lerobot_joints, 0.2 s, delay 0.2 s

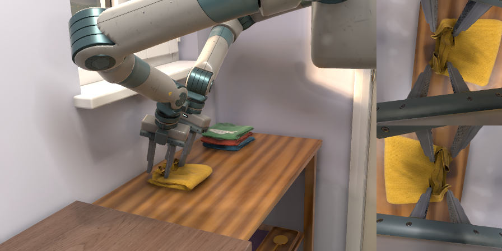R joints 80 20 -123 104 45 -54 18, 574 -40 825, 32 13 -94, 95 -4 31, 40. L joints 76 24 -118 105 -136 57 -152, 573 57 823, 32 -13 -94, -92 -30 -27, 42. Torso joints 829. Base. Camera -99 1024 1285, 48 -83 -27, -87 -49 -5
{"right_j1.pos": 79.9, "right_j2.pos": 19.6, "right_j3.pos": -122.5, "right_j4.pos": 104.3, "right_j5.pos": 45.4, "right_j6.pos": -54.4, "right_j7.pos": 18.0, "right_grip.pos": 31, "left_j1.pos": 76.2, "left_j2.pos": 23.7, "left_j3.pos": -117.5, "left_j4.pos": 105.4, "left_j5.pos": -136.0, "left_j6.pos": 57.1, "left_j7.pos": -151.9, "left_grip.pos": 33, "t1.pos": 829.4, "forward.pos": 0.0, "left.pos": 0.0, "turn_left.pos": 0.0}

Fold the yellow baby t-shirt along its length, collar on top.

{"right_j1.pos": 79.6, "right_j2.pos": 19.4, "right_j3.pos": -122.3, "right_j4.pos": 103.4, "right_j5.pos": 44.0, "right_j6.pos": -54.4, "right_j7.pos": 18.2, "right_grip.pos": 31, "left_j1.pos": 76.0, "left_j2.pos": 23.7, "left_j3.pos": -117.4, "left_j4.pos": 104.5, "left_j5.pos": -137.2, "left_j6.pos": 56.7, "left_j7.pos": -151.8, "left_grip.pos": 29, "t1.pos": 829.4, "forward.pos": 0.1, "left.pos": -0.1, "turn_left.pos": 0.0}
